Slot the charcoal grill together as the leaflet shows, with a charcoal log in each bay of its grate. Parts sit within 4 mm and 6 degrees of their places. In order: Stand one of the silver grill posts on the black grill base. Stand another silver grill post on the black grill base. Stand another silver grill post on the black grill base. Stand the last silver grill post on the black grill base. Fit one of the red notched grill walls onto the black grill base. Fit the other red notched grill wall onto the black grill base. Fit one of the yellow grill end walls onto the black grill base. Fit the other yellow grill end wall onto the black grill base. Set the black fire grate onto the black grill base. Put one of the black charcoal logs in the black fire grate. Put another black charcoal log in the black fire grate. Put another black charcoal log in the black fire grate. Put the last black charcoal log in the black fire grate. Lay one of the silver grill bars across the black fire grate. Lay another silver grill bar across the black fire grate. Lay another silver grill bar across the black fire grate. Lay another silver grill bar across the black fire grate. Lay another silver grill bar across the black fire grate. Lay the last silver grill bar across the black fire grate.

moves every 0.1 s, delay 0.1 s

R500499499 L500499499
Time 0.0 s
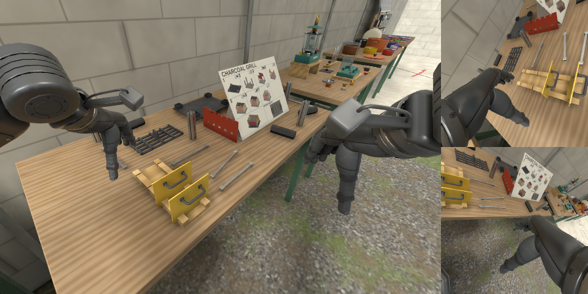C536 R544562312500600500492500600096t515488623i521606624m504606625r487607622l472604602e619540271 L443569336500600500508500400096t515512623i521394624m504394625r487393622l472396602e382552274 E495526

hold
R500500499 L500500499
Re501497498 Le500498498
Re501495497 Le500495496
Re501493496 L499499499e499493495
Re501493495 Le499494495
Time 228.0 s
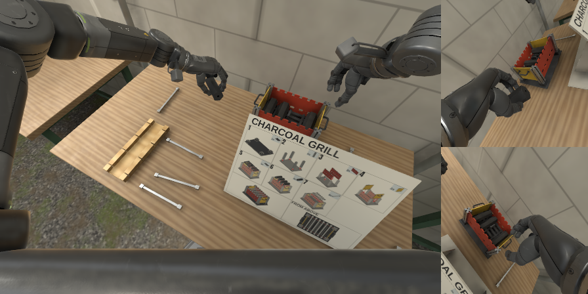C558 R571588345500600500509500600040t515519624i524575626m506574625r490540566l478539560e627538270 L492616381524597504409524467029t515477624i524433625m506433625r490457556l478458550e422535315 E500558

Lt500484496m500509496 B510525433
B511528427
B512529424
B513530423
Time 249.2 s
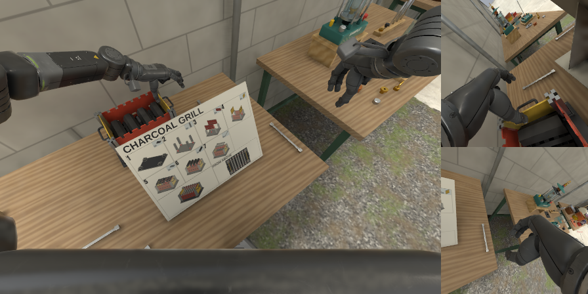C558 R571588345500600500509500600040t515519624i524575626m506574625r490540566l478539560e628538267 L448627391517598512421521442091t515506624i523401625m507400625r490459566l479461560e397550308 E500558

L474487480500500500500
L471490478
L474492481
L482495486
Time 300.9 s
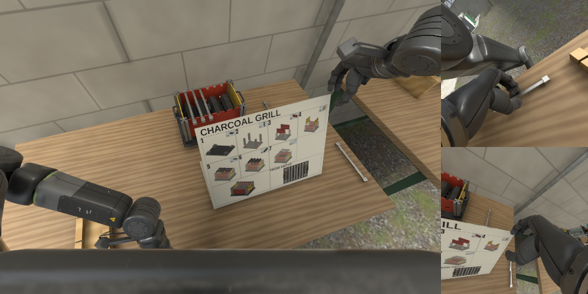C558 R571588346500600500509500600040t515519624i524575626m506574625r490540566l478539560e628538268 L457665249500600500467500594013t515469624i524441626m506441626r490460566l479461559e385583289 E500558

L500502500t500496500i500506500m500505500
L499501500501501500500t500496500i500506500m500506500
L499501501t500499500m500503500
Lt500495498i499503498m500502498r500500499
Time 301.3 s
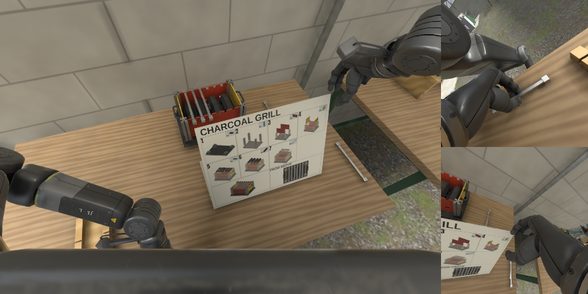C558 R571588346500600500509500600040t515519624i524575626m506574625r490540566l478539560e627538268 L457665249500600500467500594005t515466625i524446626m506446626r490460566l479461559e385584289 E500558

Lt501490497i498503498m500503498r500500497l500500498
Lm500502498l501500497
Li499505498m499504498r500500497
Lr500500497l501499498
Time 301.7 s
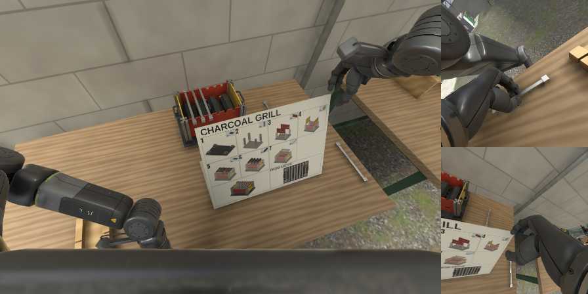C558 R571588346500600500509500600040t515519624i524575626m506574625r490540566l478539560e628538268 L457665249500600500467500595004t516465624i523446626m507446625r490460563l479460557e385584289 E500558

Lr500500497l500500498
hold
L499501501r500500497l500500498
L499500501
L499498502500499500500r500499497l500499498
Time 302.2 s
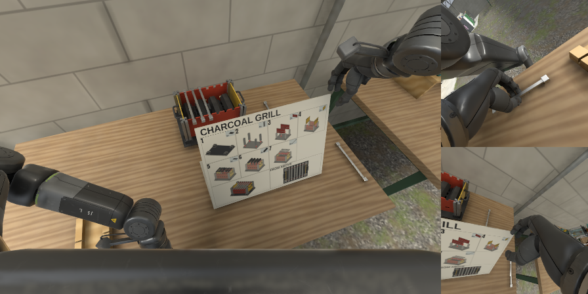C558 R571588346500600500509500600040t515519624i524575626m506574625r490540566l478539560e628538268 L457665249500600500467500595004t516465624i524446625m506446625r490460559l479460554e385584289 E500558

L499491505500498500500
L499481510500496500500
L498470518500493500500t500491497r499499499l500499498
L498462527500490500500
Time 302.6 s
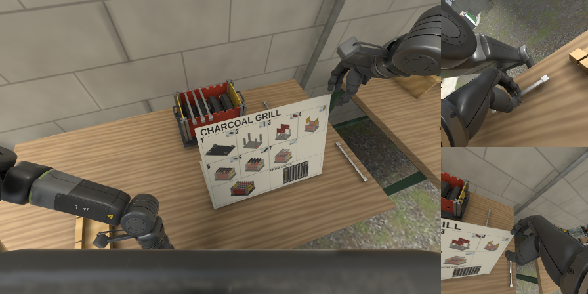C558 R571588346500600500509500600040t515519624i524575626m506574625r490540566l478539560e628538268 L457661252500600500464500593004t515465624i524446625m506446625r490459557l478459552e384581288 E500558

L497457535500487500500e481465494
L497455539500485500500r500499499e481464492
L497454541500484500500e482465490
L497455541500484500500
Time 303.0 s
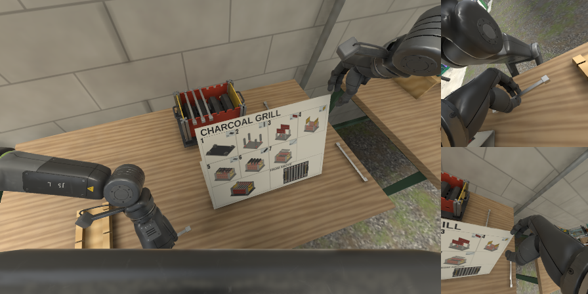C558 R571588346500600500509500600040t515519624i524575626m506574625r490540566l478539560e628538268 L456644266500600500447500585004t515465624i524446625m506446625r490458556l478458551e376569286 E500558

L497454542500484500500
L497454542500484500500
L497455542500484500500
L497455542500484500500
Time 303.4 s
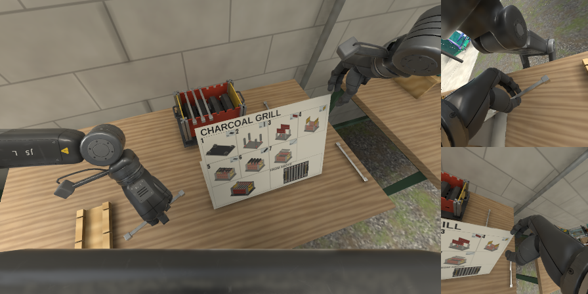C558 R571588346500600500509500600040t515519624i524575626m506574625r490540566l478539560e628538268 L455626283500600500430500571004t515465624i524446625m506446625r490457556l478458551e371558281 E500558

L498458543500485500500
L500463545500484500500
L503475548500484501500
L507487551500484501500e512492519
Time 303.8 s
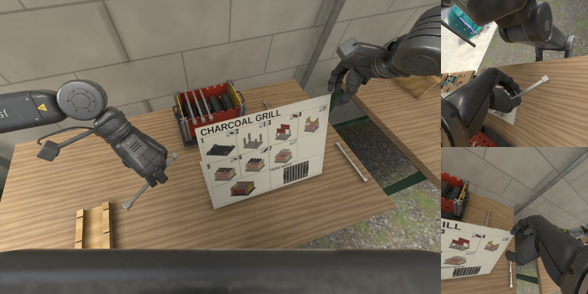C558 R571588346500600500509500600040t515519624i524575626m506574625r490540566l478539560e628538268 L455611300500600500416500554004t515465624i524446625m506446625r490457556l478458551e369551280 E500558

L510498555501484500500
L512506558501484500500
L513511559501484500500
L515511558500484500500
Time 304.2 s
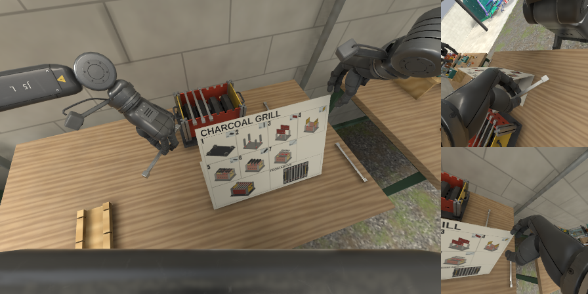C558 R571589346500600500509500600040t515519624i524575626m506574625r490540566l478539560e628538267 L459611322500600500406500535004t515465624i524446625m506446625r490457556l478458551e375551288 E500558

L517510556501484500500
L519509555501484500500
L523509555501484500500
L526508554501484500500e535502528
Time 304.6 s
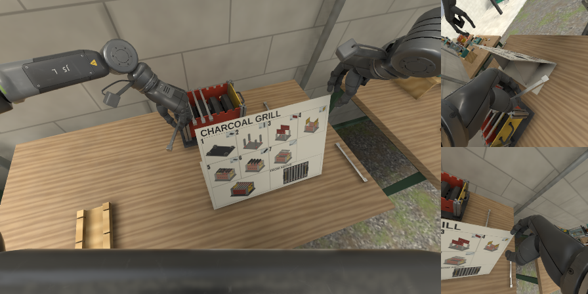C558 R571589346500600500509500600040t515519624i524575626m506574625r490540566l478539560e628538267 L466615345500600499401500514004t515465624i524446625m506446625r490457556l478458551e385553299 E500558

L529506553501484500500
L530505552501484500500
L531505552501484500500
L530507551501484500500
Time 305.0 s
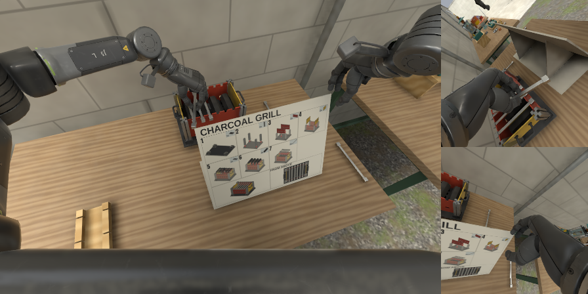C558 R571588345500600500509500600040t515519624i524575626m506574625r490540566l478539560e628538267 L477617366500600499400500492004t515465624i524446625m506446625r490457556l478458551e400554310 E500558

L527508547502485500500
L523509540502488500500
L517512529501491501500
L510515516501495501500
